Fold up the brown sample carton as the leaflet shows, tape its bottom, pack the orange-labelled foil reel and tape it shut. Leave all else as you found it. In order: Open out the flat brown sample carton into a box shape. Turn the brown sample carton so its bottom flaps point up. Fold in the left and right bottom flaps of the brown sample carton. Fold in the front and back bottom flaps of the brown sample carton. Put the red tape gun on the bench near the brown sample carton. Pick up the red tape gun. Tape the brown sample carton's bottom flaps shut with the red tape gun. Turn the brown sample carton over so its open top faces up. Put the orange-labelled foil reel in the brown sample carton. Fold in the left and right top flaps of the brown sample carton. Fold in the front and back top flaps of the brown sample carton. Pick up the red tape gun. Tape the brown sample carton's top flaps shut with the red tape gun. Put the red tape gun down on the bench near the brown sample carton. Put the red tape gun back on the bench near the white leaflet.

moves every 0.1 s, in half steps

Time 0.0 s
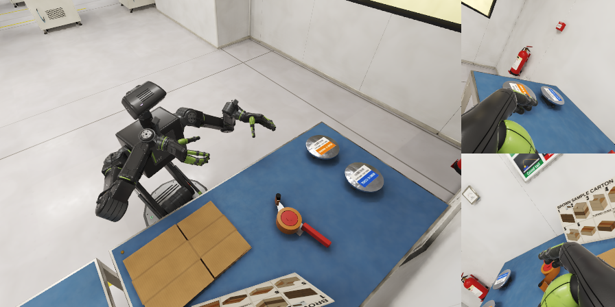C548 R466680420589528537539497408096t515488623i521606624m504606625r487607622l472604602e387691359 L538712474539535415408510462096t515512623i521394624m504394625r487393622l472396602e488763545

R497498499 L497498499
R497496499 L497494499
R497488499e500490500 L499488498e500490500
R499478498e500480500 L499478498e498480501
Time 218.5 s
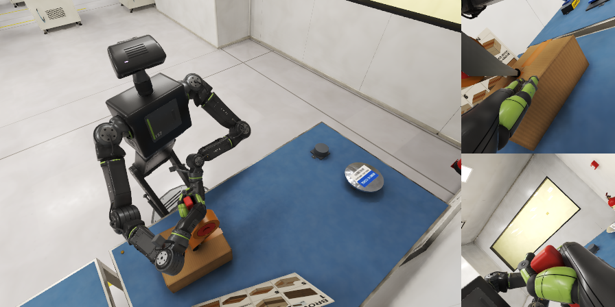C548 R459669360470496595593477528000t551567594i519534575m505532575r492529574l481527573e396703353 L453745385500598482500518598029t555396574i527357596m504347602r482355598l460377585e507708472

R460500477500504500500
R460500477
R461498478501504498500
R464498478501506498500
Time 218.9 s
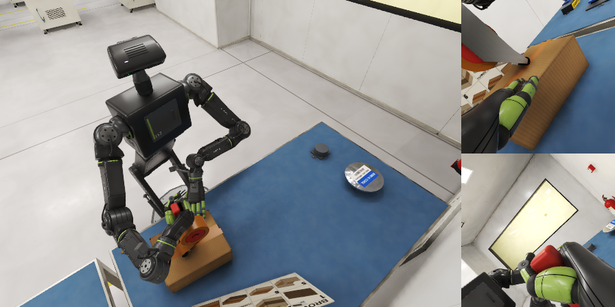C548 R450669355473496596594477525000t551567594i519534575m505532575r492529574l481527573e390703351 L453745385500598482500518598029t555396574i527357596m504347602r482355598l460377585e507708472

R462498477500506500500
R462498477500504500500
R462498477501504498500
R462498477501506498500
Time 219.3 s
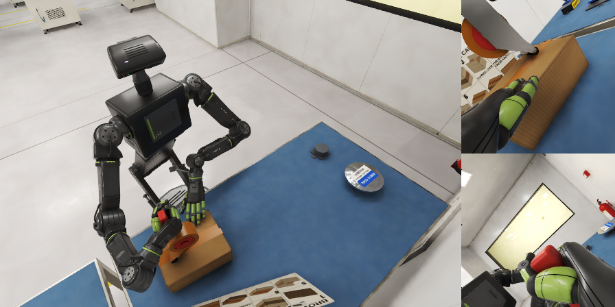C548 R442669349477496597595477522000t551567594i519534575m505532575r492529574l481527573e383702350 L453745385500598482500518598029t555396574i527357596m504347602r482355598l460377585e507708472

R462498477
R464498478498504499500 Lm498515514
R478498489
hold
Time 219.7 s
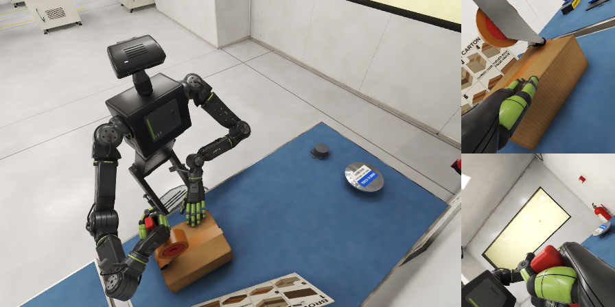C548 R435669344480496598596477518000t551567594i519534575m505532575r492528574l481527573e378701349 L453745385501598482500518598029t555396574i527357596m504347602r482355598l460377585e507708472

hold
hold
R500478503501500498500
R499456502
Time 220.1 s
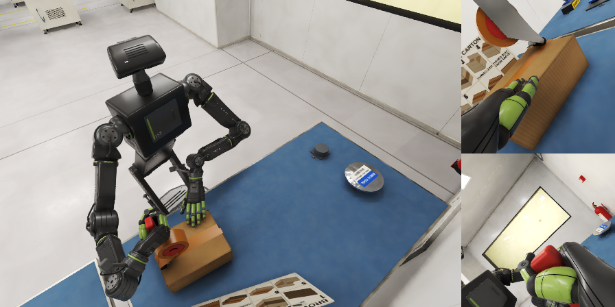C548 R435668345480496598596477518000t551567595i519534575m505532575r492528574l481527573e379701349 L453745385500598482500518598029t555396574i527357596m504347602r482355598l460377585e507708472

R499434502
R502422504
R505408506 L505510506
R513404510 L508502506
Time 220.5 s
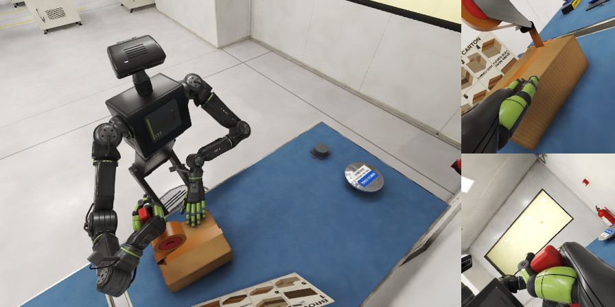C548 R435652344480495598595477518000t551567595i519534575m505532575r492528574l481527573e381696346 L453745385500598482500518598029t555396574i527357596m505347602r482355598l460377585e507708472

R535422524 L518472506
R559452542 L531440506e529456484
R562472557497500498500 L540428513m497511509
R548480563492500494500e524502505 L547428528505498504500m501495496
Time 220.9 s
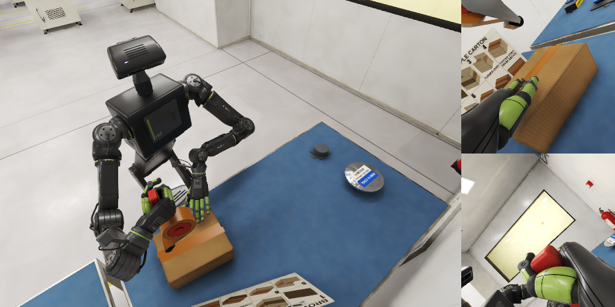C548 R446641352479496598595476519000t551567595i519534575m505532575r492528574l481527573e389692345 L459735386500599485499515599022t555396574i527357596m502361616r482355598l460377585e512701472

R528488559490500493500 L553444552505498506500m502490491
R511494548491500496500 L560462570504498508500m502488490
R506500545491500496500 L567472578503498510500m501491491
R505502546488500493500 L569472579504496511500m501495494
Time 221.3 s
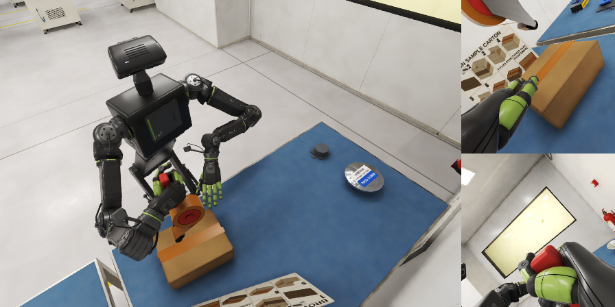C548 R450640362479503598594474521000t551567595i519534575m505532575r492528574l481527573e391694346 L472725399495599488496512599028t555396574i527357596m504349606r482355598l460377585e521693488

R503504550486500492500 L567474580506496509500e527448610
R502504551488500493500 L567474580504496508500
R503504550488500493500 L569472579503496510500m500499499
R501506548486498492500 L567474578504498511500
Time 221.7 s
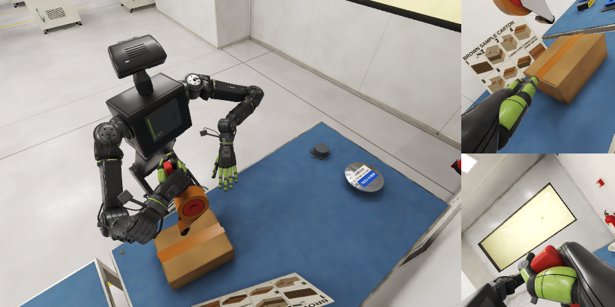C548 R451642373479512597593471524000t551567594i519534575m505532575r492528574l481527573e391696348 L487719416488599490492509599029t555396574i527357596m505347602r482355598l460377585e525682514

R501506548486498492500 L569474579506498509500
R501508548486500492500 L569474579506496509500
R502510547486500492500 L567474578504496511500
R501510546488498493500 L567472578504496511500
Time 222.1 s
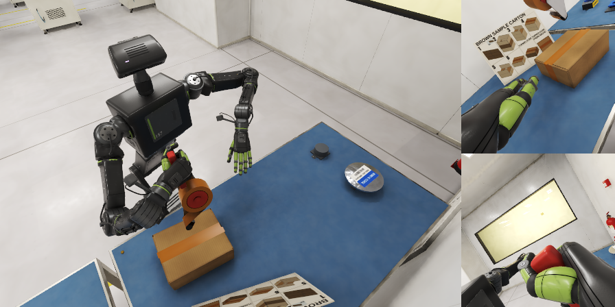C548 R452645383479522595591469527000t551567594i519534575m505532575r492528574l481527573e392698349 L502714434481598492489506599029t555396574i527357596m505347602r482355598l460377585e519670536

R502510544488498493500 L567472578504496511500
R504512545486500492500 L567472575504498511500
R507518558483500490500 L565474574504498511500
R511524573480498487500 L561474568504496511500
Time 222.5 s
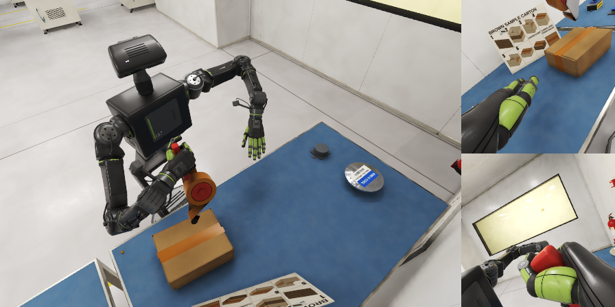C548 R453648392479530593590467530000t551567594i519534575m505532575r492528574l481527573e394700351 L516708448474596494486503599029t555396574i527357596m505347602r482355598l460377585e511661550

R514534585474498485500 L559474564506496512500
R517542590472498484500 L559474562506496512500
R521550593472498484500 L560472560506496512500
R522554591472498484500 L559472562506496512500
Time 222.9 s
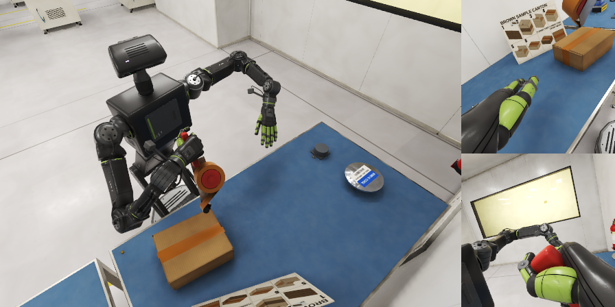C548 R458659414482550585585464539000t551567594i519534575m505532575r492528574l481527573e399703354 L531702464465594496482497598029t555396574i527357596m505347602r482355598l460377585e507657554

R521558586472498484500 L558474559506496512500
R522564581472498481500 L557474558504496511500
R521570576472498481500 L547478548504496508500
R520574570472498484500 L534482535505498506500
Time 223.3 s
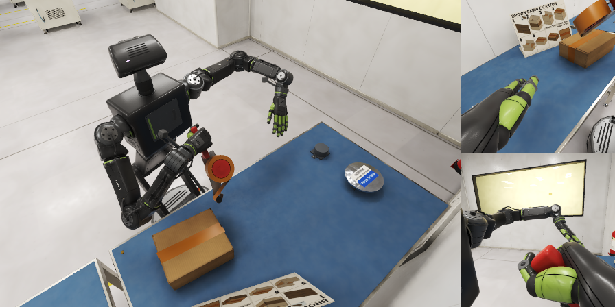C548 R464674432486566573580463548000t551567594i519534575m505532575r492528574l481527573e405707359 L543697477458591497479493598029t555396574i527357596m505347602r482355598l460377585e508658554

R521580566472498484500 L516490519
R522582561472498481500
R522586557472498481500
R522590554472500484500 L496496499500500500500
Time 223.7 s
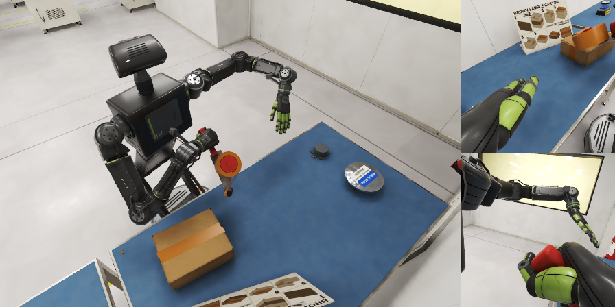C548 R469693445493580560574464557000t551567594i519534575m505532575r492528574l481527573e408712366 L546696480456590499479491597029t555396574i527357596m505347602r482355598l460377585e508658553

R521592548472500484500
R522594544472498484500
R521596538475498484500
R520600533475498484500
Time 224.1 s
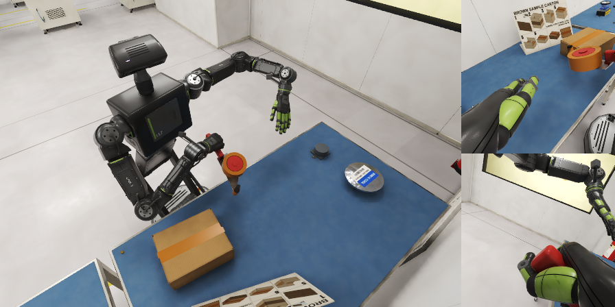C548 R475715455501589545570468564000t551567594i519534575m505532575r492529574l481528573e409717373 L546696480456590499479491597029t555396574i527357596m505347602r482355598l460377585e509658553

R516602525474500485500
R514604518476500485500
R507606510478498486500
R502608504480498487500
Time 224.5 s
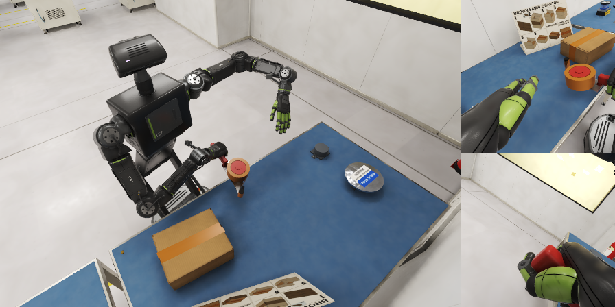C548 R479738459508595531566472569000t551567594i519534575m505532575r492529574l481528574e406722378 L546696480456590499479491597029t555396574i527357596m505347602r482355598l460377585e509658553

R500608497481500488500
R496604495481500488500
R495586494484500491500
R496566495490500493500
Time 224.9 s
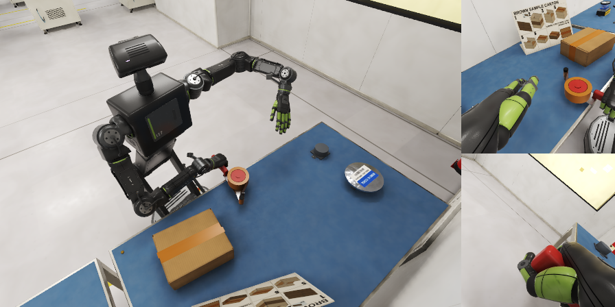C548 R479759459513597522565475572000t551567594i519534575m505532575r492529574l481528574e400726381 L546696479456590499479491597029t555396574i527357596m505347602r482355598l460377585e509658553

R498544496
R498526499
R497510500
hold
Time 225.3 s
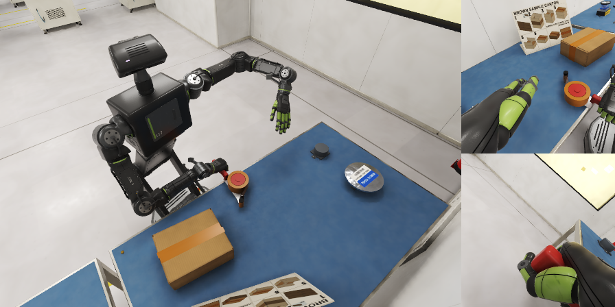C548 R479769458515597519564476573000t551567594i519534575m505532575r492528574l481527573e399727383 L546696480456590499479491597029t555396574i527357596m505347602r482355598l460377585e509658553

R496498499498500499500
hold
R497498500500500500500t496507496i500500498m500500498r500500497l501500498
Rt499502499i500500499m500500499r500500499l500500499
Rt501499500i500501500m500501500r500501501l499501501
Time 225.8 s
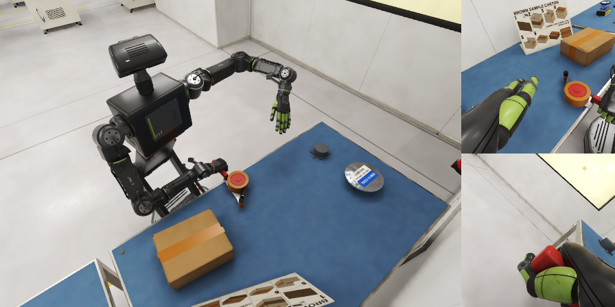C548 R479769458515597519564476573000t551566595i519534575m505532575r492528574l481527573e399727383 L546696480456590499479491597029t555396574i527357596m505347602r482355598l460377585e509658553

R498496499501500498500t502498500i500502501m500502501r499502501
Rt502498500i501503502m500503501l498503502
Rt492465523i502519534m499528534r496528533l497520528
Rt478439528i503547548m499555545r495555544l493563533
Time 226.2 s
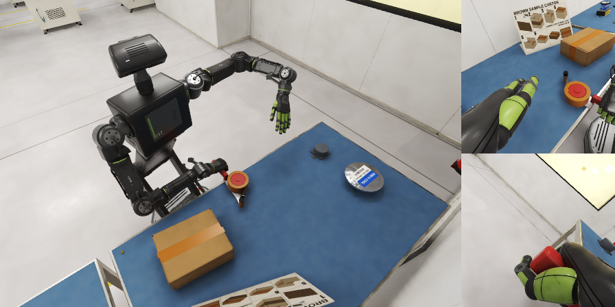C548 R479769458515597519564476573000t553557602i520537584m505536584r491532583l479531582e399727383 L546696480456590499479491597029t555396574i527357596m505347602r482355598l460377585e509658553

Rt457427520i501552541m499553539r497557539l495560527
Rt471457507i500540516m499532517r499534514l497541506
R497500500t484489499i499517501m500512503r501516502l499514497
Rt497507500i500507500m500506502r500508500l499506498
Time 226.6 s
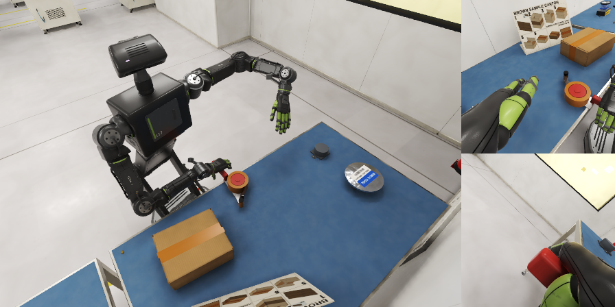C548 R479769458515597519564475573080t518493624i521589625m504587624r487586621l473590609e399727382 L546696480456590499479491597029t555396574i527357596m505347602r482355598l460377585e509658553

Ri500504500m500506501r500508501
Ri500503500
Rt499500500m500502500r500502500
Rl500501500
Ri500501500m500501500
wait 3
R497498498
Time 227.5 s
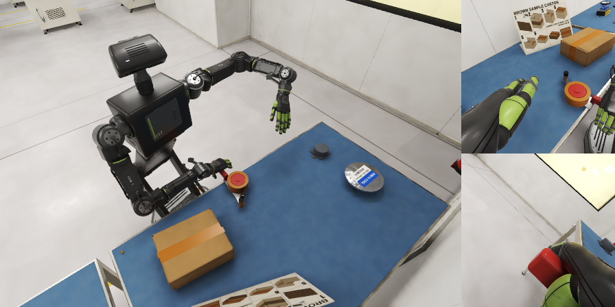C548 R479769458515597519564475573080t516499624i521594625m504594625r487595621l472594607e399727383 L546696480456590499479491597029t555396574i527357596m505347602r482355598l460377585e509658553

R495498496
hold
hold
hold
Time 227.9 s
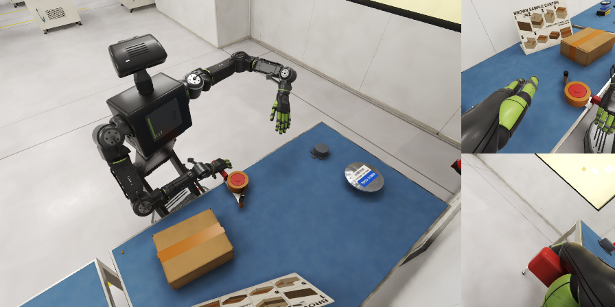C548 R479769458515597519564476573080t516499624i521594625m504594625r487595621l472594607e398727382 L546696480456590499479491597029t555396574i527357596m505347602r482355598l460377585e509658553

R495478496t499489499i500508500m500512500r500510500l500507497
R493454492t499480494i500522493m500521495r500520495l499520488
R491434488t499484494m500519494r500519494
R492426484t500488494m500512495r500512495
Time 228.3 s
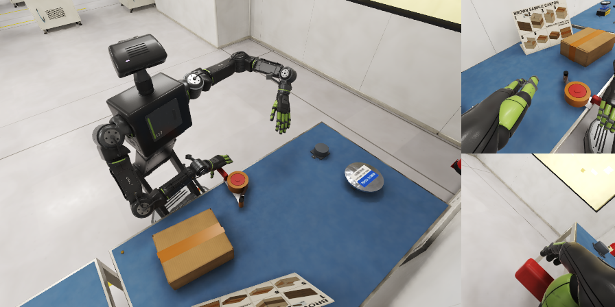C548 R478760456515597519564475573096t515482620i521612621m504612622r487612618l472610598e398725380 L546696480456590499479491597029t555396574i527357596m505347602r482355598l460377585e509658553

R508426473495500504500m500505497r500506497
R527430460490498510500m500502499r500503499
R550436447485498514500
R564444435481498516500t500500499
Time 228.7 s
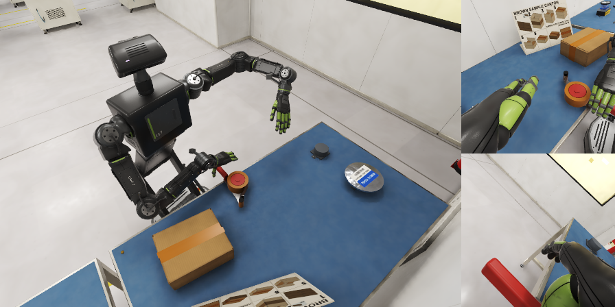C548 R485744446508599510564487575096t515477618i521616618m504617619r487618615l471614595e409718374 L546696480456590499479491597029t555396574i527357596m505347602r482355598l460377585e509658553

R568448433481496516500
R566448435481496516500
R556454445482498514500
R542462457487500510500
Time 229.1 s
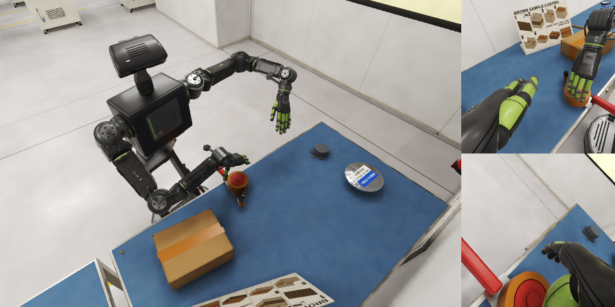C548 R499735432496600497563505577096t515478617i521616618m504617619r487618615l471614595e425704371 L546696479456590499479491597029t555396574i527357596m505347602r482355598l460377585e509658553

R522478477494500505500
hold
hold
hold
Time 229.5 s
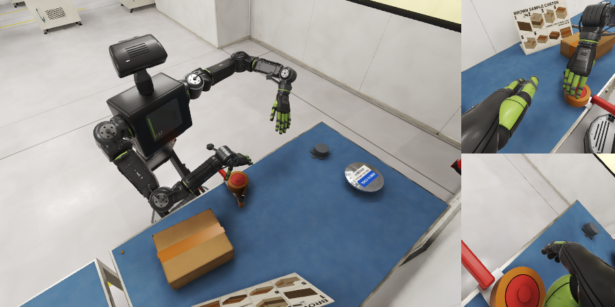C548 R501733430495600495563507577096t515478617i521616618m504617619r487618615l471614595e429700371 L545696480456590499479491597029t555396574i527357596m505347602r482355598l460377585e508658553

hold
R498518499497500500500
R500540497
R498554496
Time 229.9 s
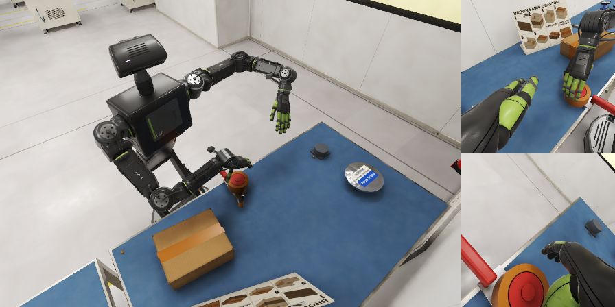C548 R501739430494600494563509577096t515478617i521616618m504617619r487618615l471614595e428702372 L546696480456590499479491597029t555396574i527357596m505347602r482355598l460377585e508658553

R499556494498500499500
R498552496
R497544500
R497536500
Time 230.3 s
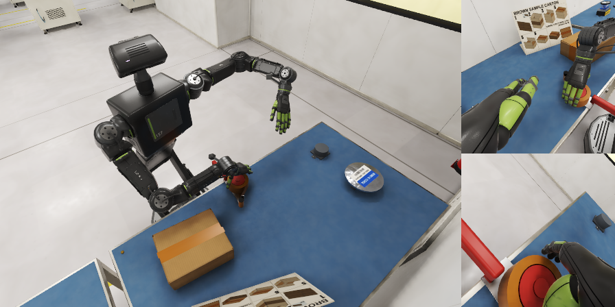C548 R501750429494600493563509577096t515478617i521616618m504617619r487618615l471614595e425706374 L546696479456590499479491597029t555396574i527357596m505347602r482355598l460377585e509658553

R497526500
R497514500
hold
hold
hold
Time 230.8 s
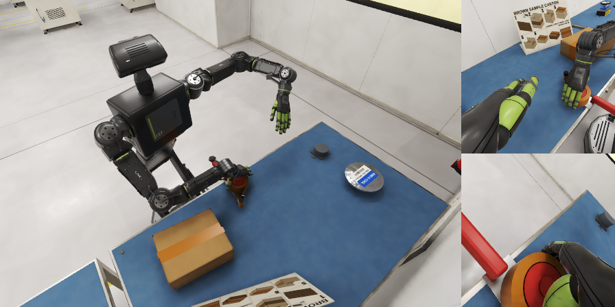C548 R501753429495600493563509577096t515478617i521616618m504617619r487618615l471614595e425708375 L546696480456590499479491597029t555396574i527357596m505347602r482355598l460377585e509658553

Rt500509505i500487507m500488506r500488506l501489508
Rt500512506
Ri500486506m500488505r500488505l501490507
R497498498t500502501i500498501m500489502r500490502l500495503
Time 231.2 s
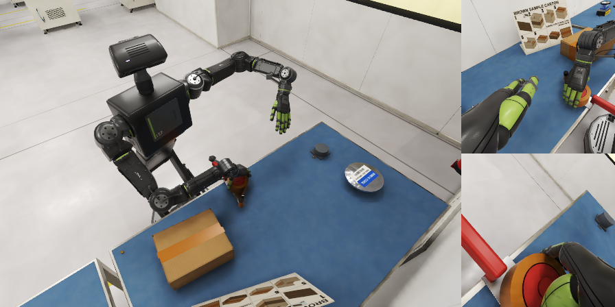C548 R501753430495600493563509577096t515481620i522609623m504606625r487605621l472603603e425708375 L546696480456590499479491597029t555396574i527357596m505347602r482355598l460377585e509658553

Rt500511504i499494503m500501500r500496501
Rt501524506i499489503m500499500
Rt501537506i499482505m500496500r500501500
Rt501539506i499481505m500492501
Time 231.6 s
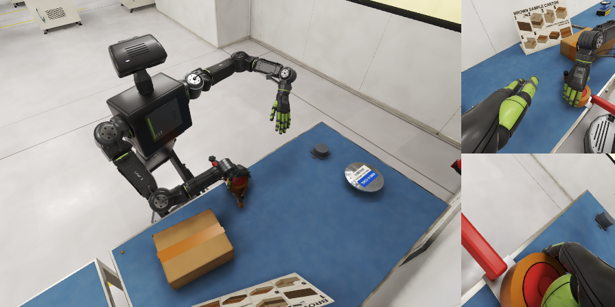C548 R501753429494600493563509577096t515486622i522608623m504607624r487603622l472601604e425707375 L545696479456590499479491597029t555396574i527357596m505347602r482355598l460377585e509658553

Rt500536505m500491501r500495501
Rt499534504i499480505m500490501
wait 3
R499492502
R500484500
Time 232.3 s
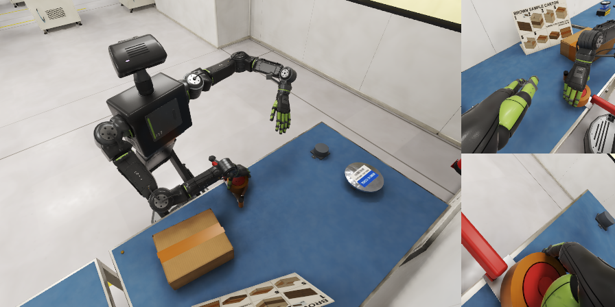C548 R501752429494600492563510577096t515486622i522608623m504607624r487602622l472601604e425707375 L546696480456590499479491597029t555396574i527357596m505347602r482355598l460377585e509658553

R507474490
R513466480501504498500
R520462467500508500500t498533504m501489501r501495501
R527462458500510500500
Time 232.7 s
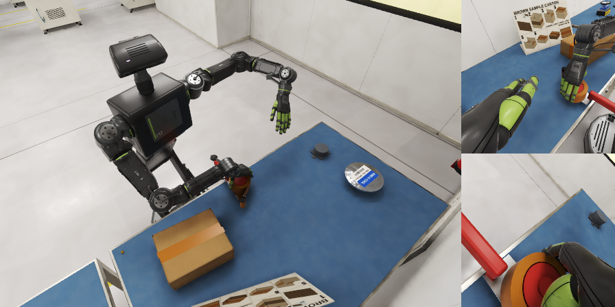C548 R504747425494600493565509575096t515486622i522608623m504607624r487602622l472601604e426704373 L546696480456590499479491597029t555396574i527357596m505347602r482355598l460377585e508658553

R529464454500512500500
R526466455500516500500
R521462458500524500500
R514456461498532499500
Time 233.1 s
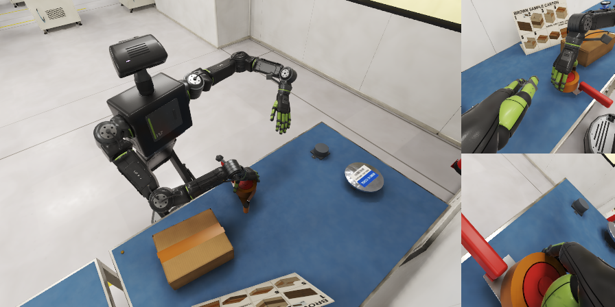C548 R511740415493600494575509566096t515486622i522608623m504607624r487603622l472601604e428700371 L546696479456590499479491597029t555396574i527357596m505347602r482355598l460377585e508658553

R505456466500538497500
R499458472501540498500
R496460475500540500500
R497462478498540499500
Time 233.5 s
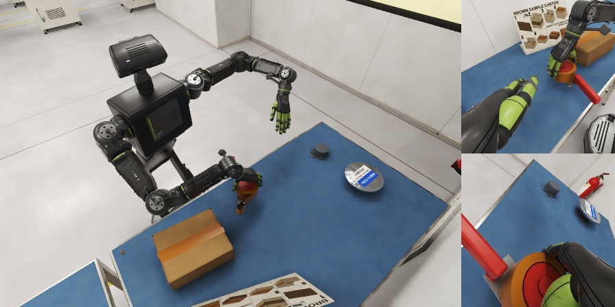C548 R511732408492600496591509541096t515486622i522608623m504607624r487603622l472601604e426698367 L545696479456590499479491597029t555396574i527357596m505347602r482355598l460377585e508658553

R497462478500540500500
R496462479500540500500
R496462479500540500500
R494460478500540500500t498532504i498481505r501494501
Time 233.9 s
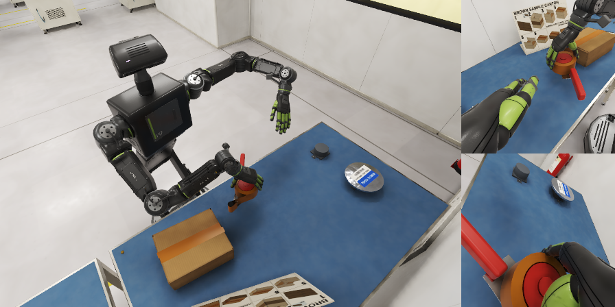C548 R511724403491600499599509511096t515486622i522608623m504607624r487603622l472601604e426697366 L546696480456590499479491597029t555396574i527357596m505347602r482355598l460377585e508658553

R494460478500540500500
R496460479500540500500
R496462479500538500500
R497462478500538500500
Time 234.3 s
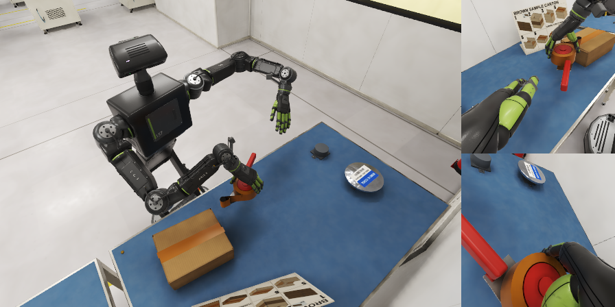C548 R511718399491600501598509485096t514486622i522609623m504607624r487603622l472601604e428694366 L546696479456590499479491597029t555396574i527357596m505347602r482355598l460377585e508658553

R495462476498540499500e518474499
R494466478497540500500e516460489
R494468478500540500500e515450484
R495470476500540500500e513444482
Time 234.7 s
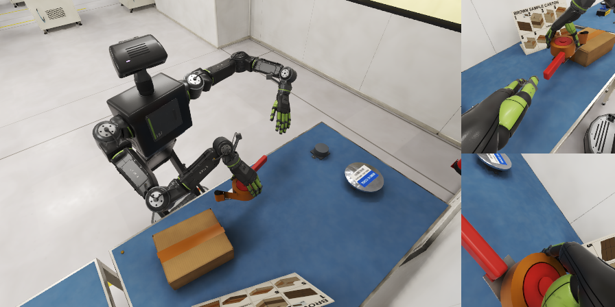C548 R510710394493600504588508452096t514486622i522609623m504607624r487603622l472601604e431687364 L546696480456590499479491597029t555396574i527357596m505347602r482355598l460377585e508658553

R495474474500540500500t499531504e512442484
R495476476500540500500e511444488
R495478476500540500500e512448494
R495478476500540500500e512448497
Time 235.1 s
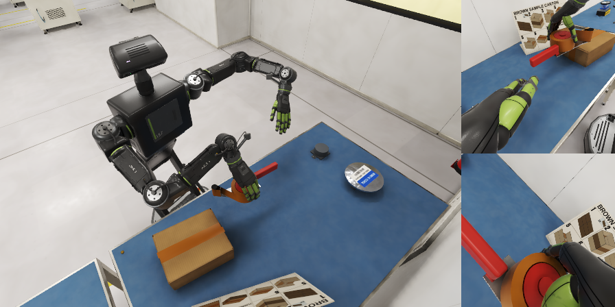C548 R510706388494600506569508428096t514486622i522609623m504607624r487603622l472601604e433675361 L546696479456590499479491597029t555396574i527357596m505347602r482355598l460377585e508658553

R494480475500540500500e511448498
R494482475500540500500e510448500
R494484475500540500500e512448504
R495486476501538498500e511450506
